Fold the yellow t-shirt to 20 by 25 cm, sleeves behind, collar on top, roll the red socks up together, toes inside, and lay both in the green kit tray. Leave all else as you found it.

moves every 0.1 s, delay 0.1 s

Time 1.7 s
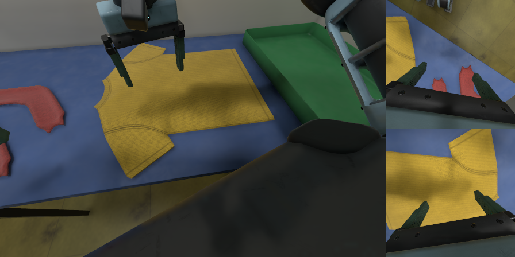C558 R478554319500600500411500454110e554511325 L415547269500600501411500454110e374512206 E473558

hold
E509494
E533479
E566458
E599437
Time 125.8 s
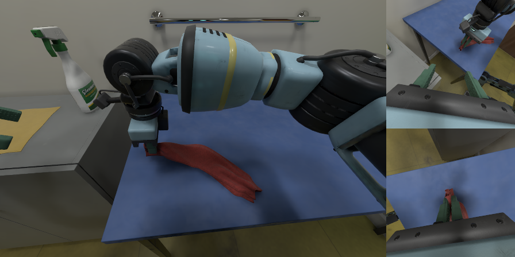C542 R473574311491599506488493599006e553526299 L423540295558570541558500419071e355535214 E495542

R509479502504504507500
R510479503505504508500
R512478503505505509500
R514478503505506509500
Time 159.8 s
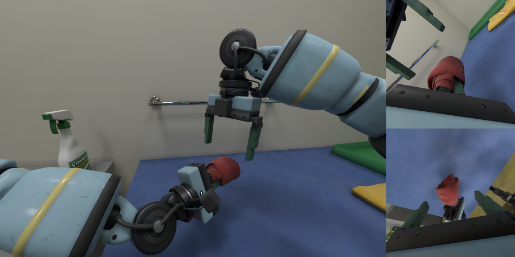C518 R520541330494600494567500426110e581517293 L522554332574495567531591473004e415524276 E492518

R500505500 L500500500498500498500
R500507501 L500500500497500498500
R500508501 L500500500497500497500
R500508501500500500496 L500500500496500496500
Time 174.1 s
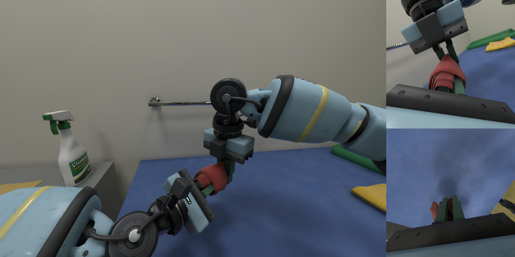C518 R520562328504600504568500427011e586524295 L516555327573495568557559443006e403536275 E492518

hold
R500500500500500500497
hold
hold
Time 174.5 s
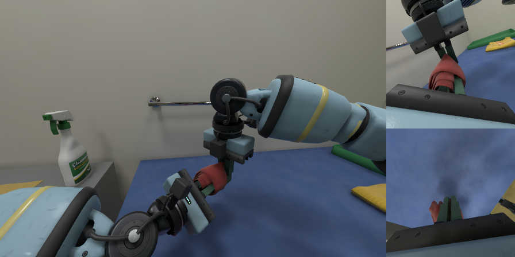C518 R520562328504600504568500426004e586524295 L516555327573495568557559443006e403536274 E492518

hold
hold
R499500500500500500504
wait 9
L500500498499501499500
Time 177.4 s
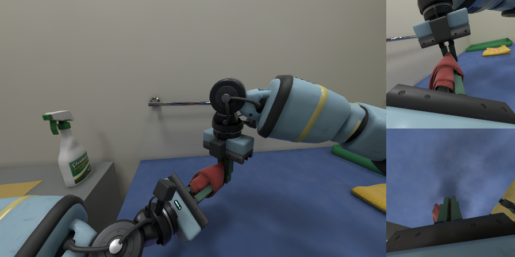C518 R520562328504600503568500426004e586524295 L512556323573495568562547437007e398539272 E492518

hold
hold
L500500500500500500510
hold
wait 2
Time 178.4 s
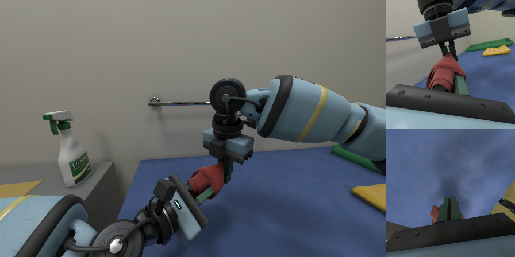C518 R520562328504600503568500426004e586524295 L512556323573494568562547437016e398539272 E492518

hold
hold
hold
L500501499500500500495
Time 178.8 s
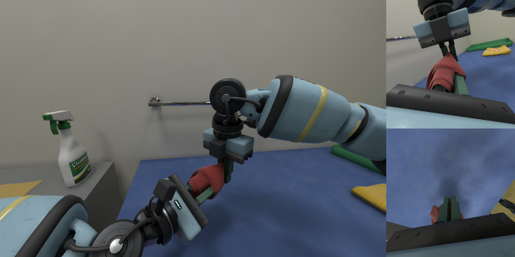C518 R520562328504600503568500426004e586524295 L512556323573494568562547437016e398539272 E492518

L501502499
L501502498
L501502498
L502501497504500504500
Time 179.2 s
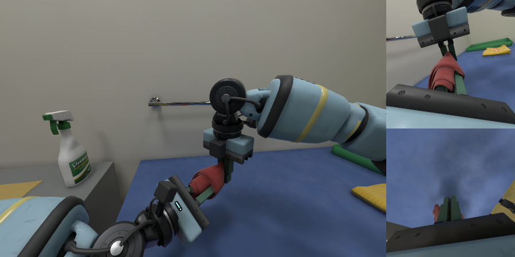C518 R520562328504600503568500426004e586524295 L512556323573494568562547437011e398540273 E492518

L502501497507500507500
L500502499502500502500
R500500500 L498504501494501495500e496505499
L496501503490501491500
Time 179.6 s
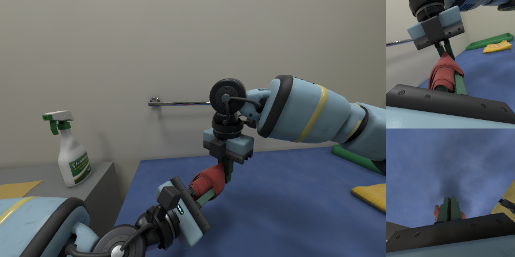C518 R520562328504600504568500426004e586524295 L513557322573495568560553440011e399539273 E492518

L496497502491501492500
L498495500498500498500
L501495497506499505500
L503499496510499509500
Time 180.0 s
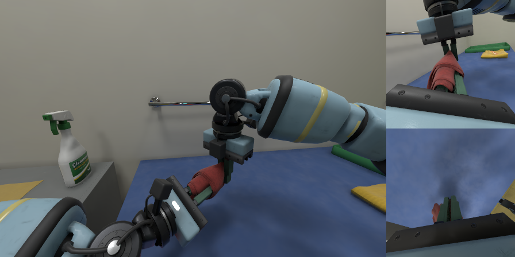C518 R520562328504600503568500426004e586524295 L511556323573495568563541435011e397540272 E492518

L503503496509500508500
L500505499501500502500
L498505501494500495500
L496501503490501491500
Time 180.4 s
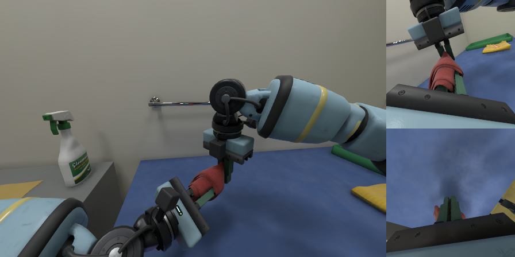C518 R520562328504600503568500426004e586524295 L512557321573495568560553440011e399538273 E492518

L496498503491501492500
L498497500498500498500
L501499497505500505500
L502500497506500505500
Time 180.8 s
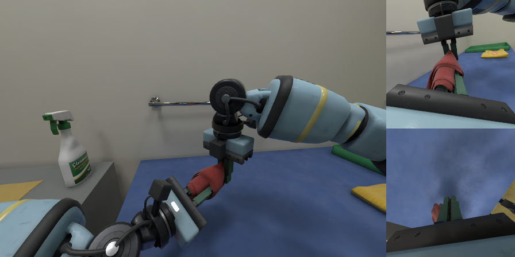C518 R520562328504600503568500426004e586524295 L511557322573495568564541435011e397541272 E492518

hold
hold
hold
hold
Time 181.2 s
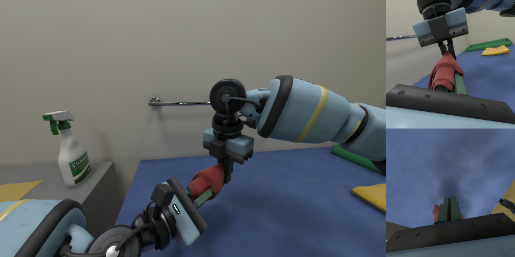C518 R520562328504600503568500426004e586524295 L511557322573494568562547437011e398540272 E492518

hold
hold
hold
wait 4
L500500500500500500495
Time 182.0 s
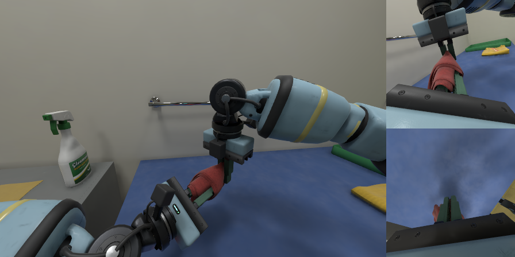C518 R520562328504600503568500426004e586524295 L511557322573494568562547437011e398540272 E492518

L500500500500500500495
hold
hold
hold
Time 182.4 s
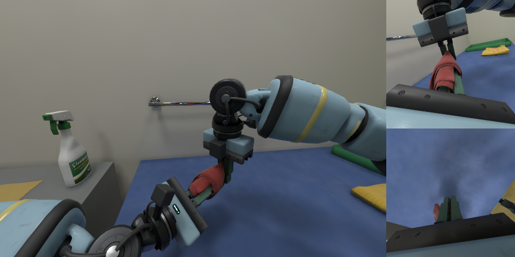C518 R520562328504600503568500426004e586524295 L511557322573494568562547437004e398540272 E492518

hold
hold
hold
hold
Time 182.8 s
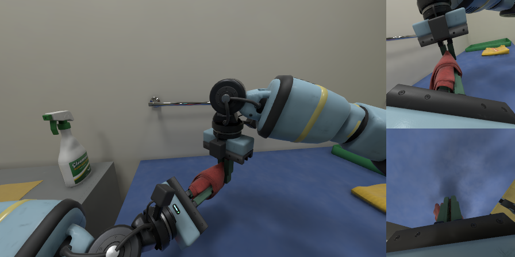C518 R520562328504600503568500426004e586524295 L511557322573494568562547437004e398540272 E492518

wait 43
R500500499499500501500 L501499500499500501500
R500500498498499503500 L502499501497499503500
R500500497496499504500 L504498501496499504500
R499501497495499505500 L504498501495499504500
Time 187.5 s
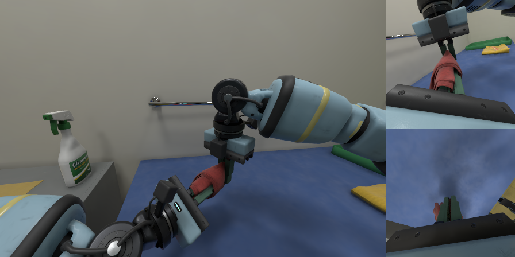C518 R520562328502600502568500427004e586525295 L512556322573498568561547436004e398537272 E492518

R498502496494498505500 L504498501494499505500
R498501496493498506500 L504498501493498506500
R499500495492498506500 L504498500492498507500
R499501495492498507500 L504499500492498507500
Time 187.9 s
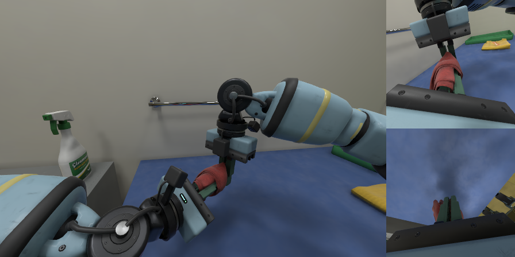C518 R519563326494599492570499429004e588527295 L514555322571510569559545433004e402528271 E492518

R498501494492499507500 L504499500491498507500e512471493
R498500494491498508500 L504499500491498508500e512475493
R498501493490498508500 L504500500491498509500e513476493
R498501493490498509500 L504500500490498509500e515475492
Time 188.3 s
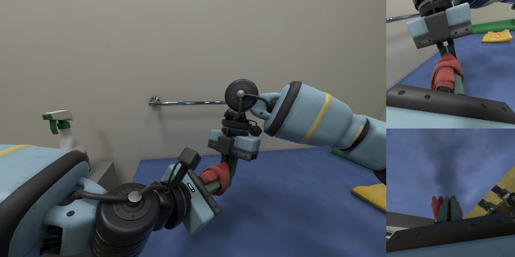C518 R519562324483596479572497431004e590531296 L516555322567527569556543429004e407515269 E492518

R498500492490498509500 L503500499489498509500e516473490
R497500491489497509500 L502500498490498509500e517472488
R496500491489497509500 L501499497490497509500e517475488
R496500490489497510500 L501499498490497509500e514483492
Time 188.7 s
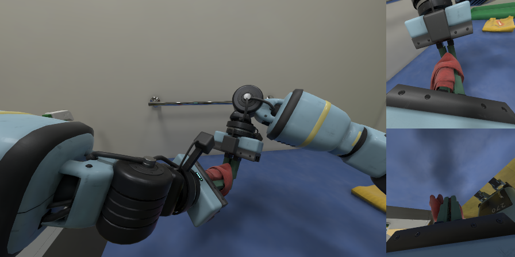C518 R518563321472589464574496433004e592536296 L516555320561546565552539424004e413504264 E492518

R496499490489497510500 L501499498489497508500e511493498
R496498490488497510500 L501499498488495507500e509499502
R495499490488497509500 L502500498487494507500e510503506
R496499490489497509500 L502500498487494507500e509507509
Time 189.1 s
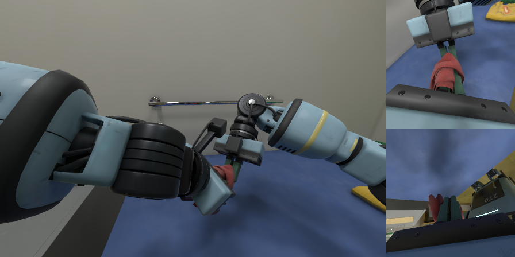C518 R518562318462578450577496437004e593541296 L516554318551563559553531421004e417499262 E492518

R496498489489498510500 L502500498487494506500e509510511
R495498489489498510500 L502501497487494506500e510512512
R496497490490497509500 L501501498488494506500e511512512
R496497490490497508500 L501501498489493506500e513513513
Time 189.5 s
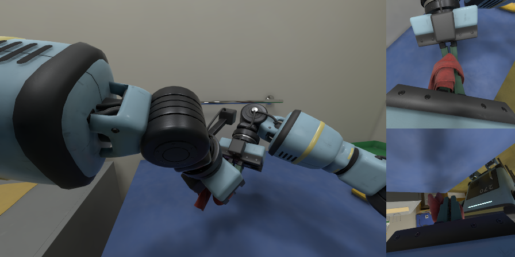C518 R517562314454563438579497439004e594547296 L517553316540578548557520420004e421502266 E492518

R496497491490497508500 L501501498490493505500e515512512
R496497491491498508500 L502502498490493505500e514513511
R496497491491498508500 L501502498490493505500e514514511
R497496492492498507500 L501502499491493505500e515514511
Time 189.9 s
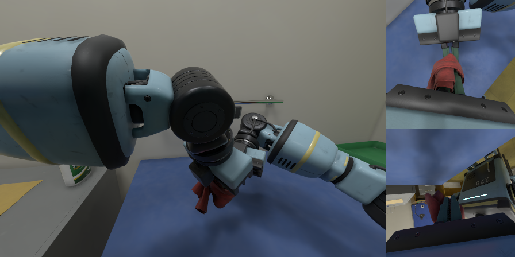C518 R516561311450549428581498442004e595552297 L517553314529588538563513423004e426507270 E492518

R497497493493498506500 L501502500492493504500e514514510
R497497493493498506500 L501502500493493504500e513514509
R497497494494498506500 L500503500494493503500
R498496495495499505500 L500503500495494503500e510510506
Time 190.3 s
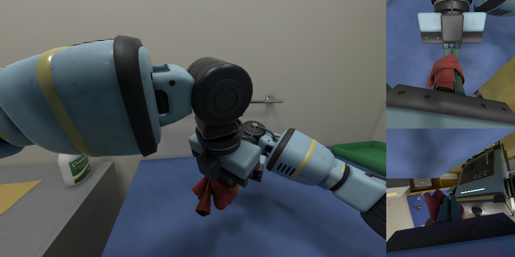C518 R515560309448536423583500444004e595556296 L517553312520594529569507428004e432512274 E492518

R498497495496499503500 L500503501496495502500
L500503502
hold
hold
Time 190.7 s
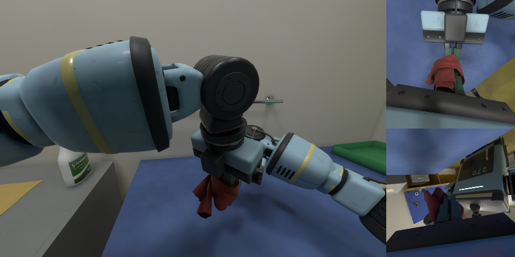C518 R515560308447531421583500445004e595559296 L517553312517595525572505431004e435514275 E492518

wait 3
L500503503501499500508e499505502
L500502503e501508504
L499502502e499509504
L499501501e500508504
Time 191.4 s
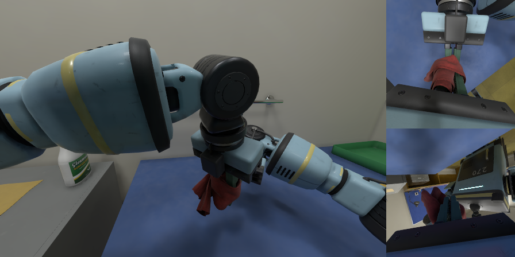C518 R515560308447531421583500445004e595559296 L517552312517595525573505432012e435515276 E492518

hold
L500501502
L499500501
L499498501
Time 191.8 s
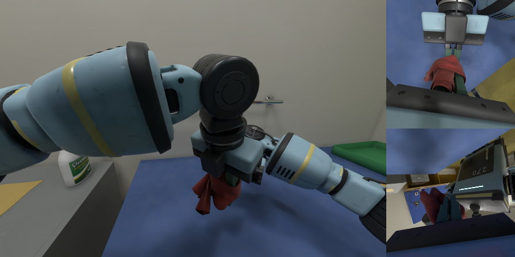C518 R515560308447531421583500445004e595559296 L517552312517595526573505432012e435517277 E492518

L499497501
L499497500
L499497499
L499496499
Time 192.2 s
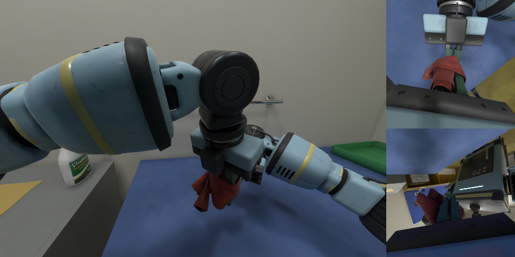C518 R515560308448531421583500445004e595558296 L516551312517595526573506432012e435517277 E492518

L499496500
L499496500
L499496499
L499496499
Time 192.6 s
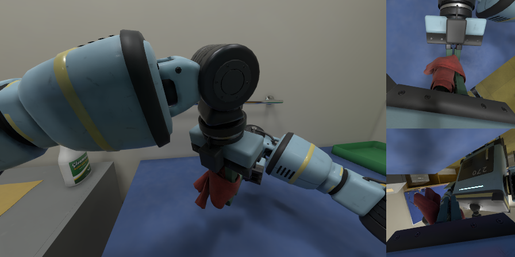C518 R515560308448531421583500445004e595558296 L516549311517595526573506432012e435516276 E492518

L499496499
L500497499
L500498499
hold
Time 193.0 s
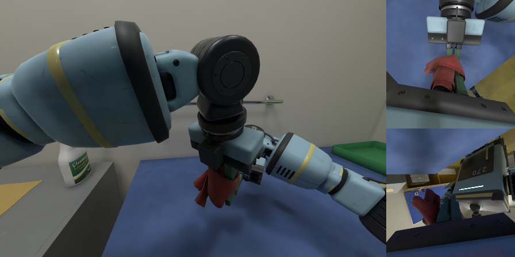C518 R515560308448531421583500445004e595558296 L516548311517595526573506432012e435515276 E492518

hold
hold
hold
hold
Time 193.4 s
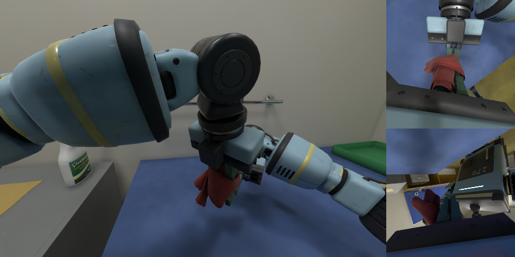C518 R515560308448531421583500445004e595558296 L516548311517595526573506432012e435515276 E492518

hold
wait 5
L500500500500500500494
L500500500500500500494
hold
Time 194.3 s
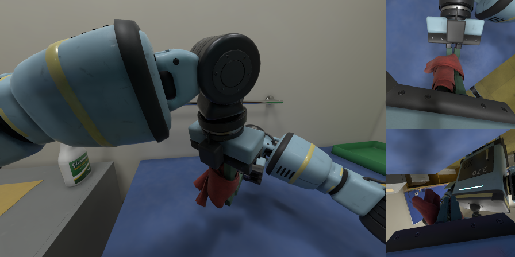C518 R515560308448531421583500445004e595558296 L516548311517595526573506432005e435515276 E492518

hold
hold
hold
hold
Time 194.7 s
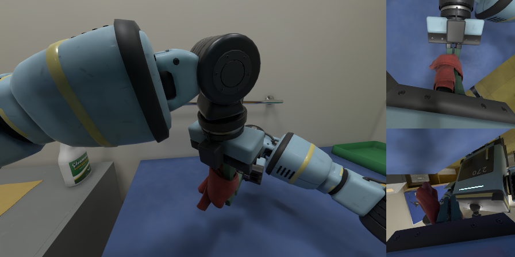C518 R515560308448531421583500445004e595558296 L516548311517595526573506432005e435515276 E492518

hold
hold
hold
hold
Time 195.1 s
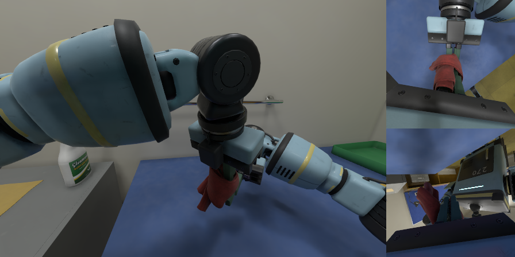C518 R515560308448531421583500445004e595558296 L516548311517595526573506432005e435515276 E492518

hold
hold
hold
hold
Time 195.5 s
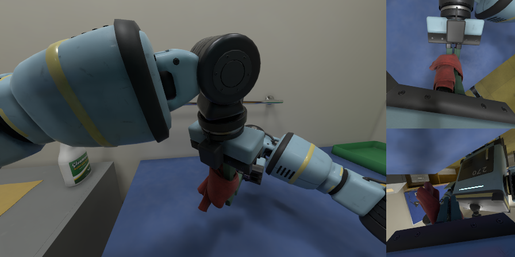C518 R515560308448531421583500445004e595558296 L516548311517595526573506432005e435515276 E492518

hold
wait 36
R500500500501500500500 L500501500
R500500501502500499500 L500503501502500499500
R500500501503501497500 L500505502503501497500
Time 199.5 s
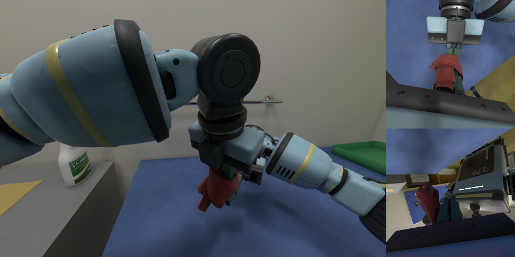C518 R515560308448531421583500445004e595558296 L516548311517595526573506432005e435515276 E492518

R500501502504501496500 L500505502504501496500
R500501502506501495500 L500505502506501495500
R501501503507501494500 L500505502507502494500
R501501503508502493500 L499505503507502493500
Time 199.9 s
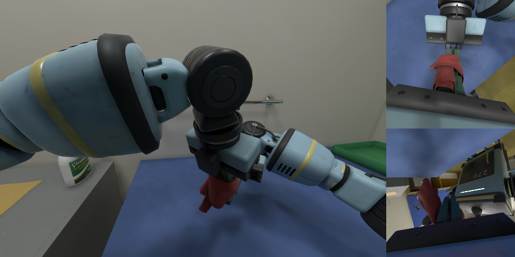C518 R515560309448539424583499444004e595556296 L516550312522592532573506431005e431517276 E492518

R501502504509502493500 L500506504508502493500
R501502504509502492500 L501506504510502492500e482506499
R501501505510502491500 L501506505510502491500
R501501505511502491500 L500504505511502491500
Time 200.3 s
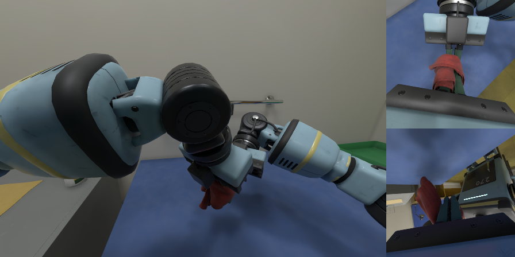C518 R515561310451553431581498441004e595551296 L516552313533585542571507430005e423520277 E492518

R502501505512502491500 L500503504511502490500
R502500505512502490500 L500503504512502490500
R502500506512503489500 L499503504512502490500
R502500506513503489500 L499503504512503490500
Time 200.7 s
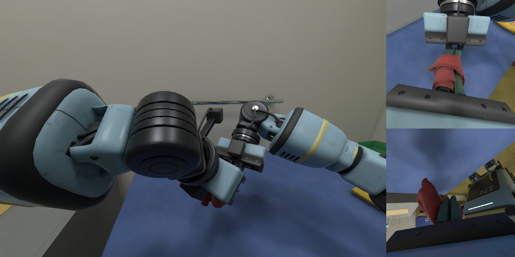C518 R516562313458571443578496438004e595545296 L516553315546570554570509429005e415525276 E492518

R502500506513502489500 L500503505512503489500
R502500506513502490500 L500503505512502489500
R502499507513503490500 L500503505512502489500
R503499507512503489500 L501503505512502490500
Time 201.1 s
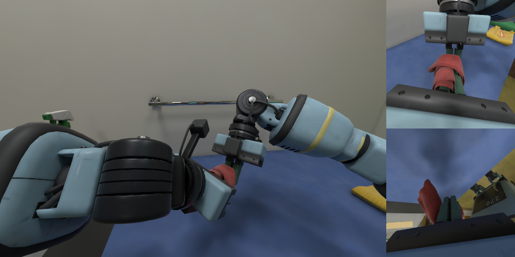C518 R518562316469586459575496434004e594538296 L516553316558551563569511428005e407533276 E492518

R502500506512502489500 L501502505512503490500
R502499506512502490500 L501502505512503490500
R503499506511502491500 L501502504512502490500
R503499506511502491500 L501502504511502491500
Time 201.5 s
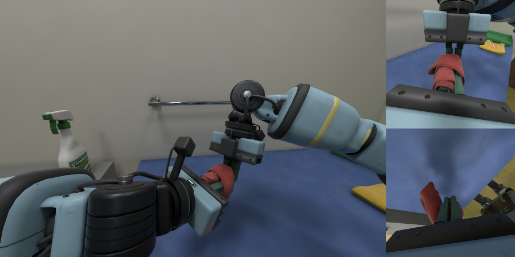C518 R519562319482596477572497431004e592532295 L516554318567530568568514428005e403545275 E492518

R502500505510502491500 L501502504510502491500
R502499505509502492500 L500501504509502492500
R502499505508502493500 L500501504509501493500
R502499504508502494500e496489498 L501500504508501493500
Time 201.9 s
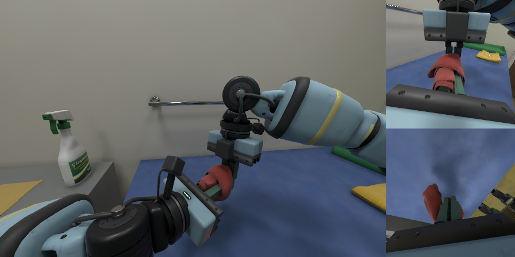C518 R520562321494599492570498429004e590528295 L516554319572511569567516428005e401559274 E492518

R502499504507502494500 L501500503506501494500
R501499503505501495500 L501500502505501495500
R501500502504501497500 L501501502504501497500
R501500501503501498500 L500501501503501498500
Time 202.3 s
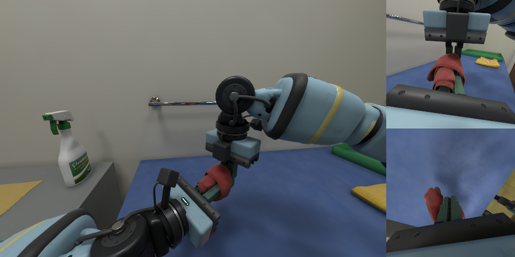C518 R521561323502600501568500427004e589524294 L516555321573498568568517428005e401569273 E492518

R501500501501500499500
R500500500
hold
hold
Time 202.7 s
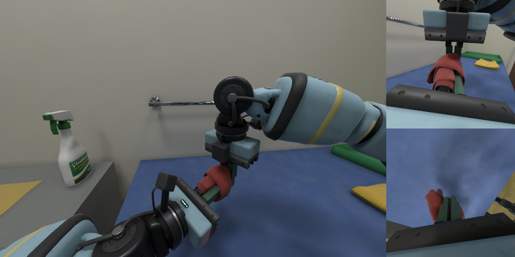C518 R521561323504600504568500427004e588524294 L516555321573495568567518428005e401572272 E492518

hold
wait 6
Le500495502
Le498484503
Le497473504
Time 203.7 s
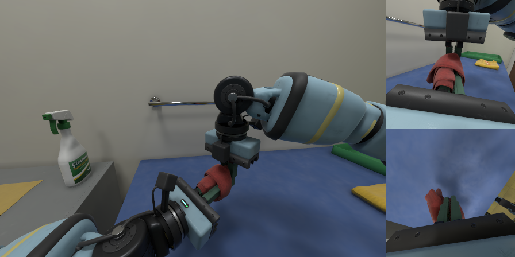C518 R521561323504600504568500427004e588524294 L516555321573495568567518428005e401570272 E492518

Le497468504
Le500466504
Le501467503
Le502467502
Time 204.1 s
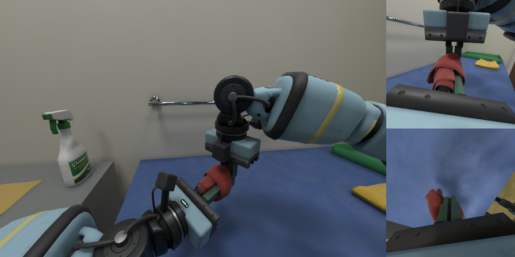C518 R521561323504600504568500427004e588524294 L516555321573495568567518428005e399558274 E492518

Le503466501
Le507465501
L500500501e507467500
Le505476499
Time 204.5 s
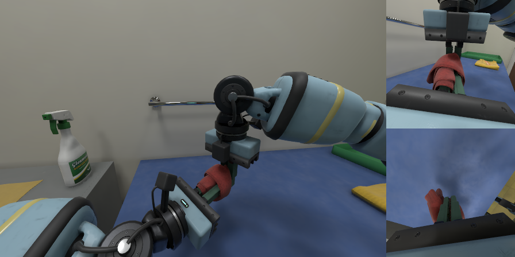C518 R521561323504600504568500427004e588524294 L516555321573495568567518428005e401544274 E492518

hold
hold
hold
hold
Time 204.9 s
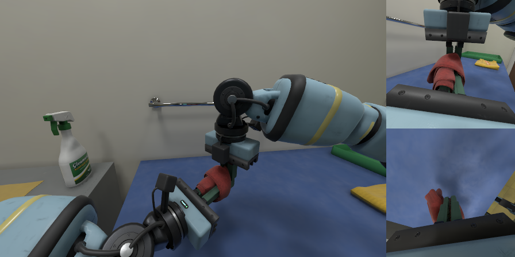C518 R521562324504600504568500427004e588524294 L516556321574495568567517428005e402539274 E492518

hold
hold
hold
hold
R500500500500500500510
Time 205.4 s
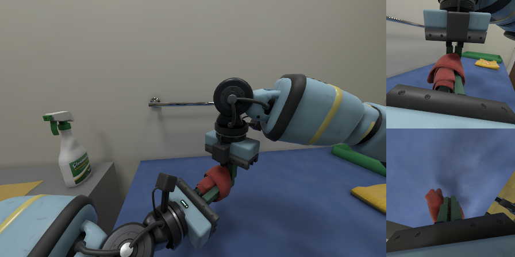C518 R521562323504600504568500427004e588524294 L516556321574495568567518428005e402539274 E492518

R500500500500500500506
hold
hold
R500500500500500500512
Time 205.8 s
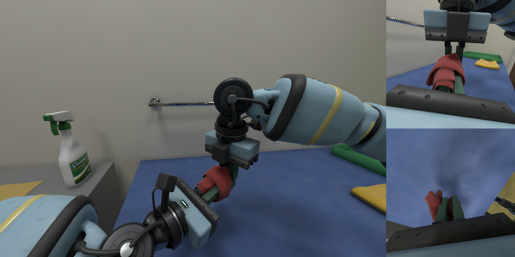C518 R521562324504600504568500427011e588524294 L516556321573495568567518428005e402539274 E492518

R501500501
R502500502500500500514
R504499503 L500499500501500499500
R506498505 L500498500502500498500
